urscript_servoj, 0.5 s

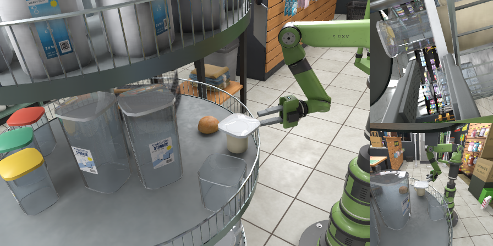R joints 30 86 127 22 -149 131, 413 -84 118, 99 9 -6, -6 -1 -100, 30. Camera 700 801 716, -3 -84 -54, -99 10 -10
servoj([0.5298, 1.5060, 2.2101, 0.3795, -2.5934, 2.2806])
rq_move(181)

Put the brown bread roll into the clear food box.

servoj([0.6173, 1.4598, 2.3293, 0.2647, -2.4930, 2.1246])
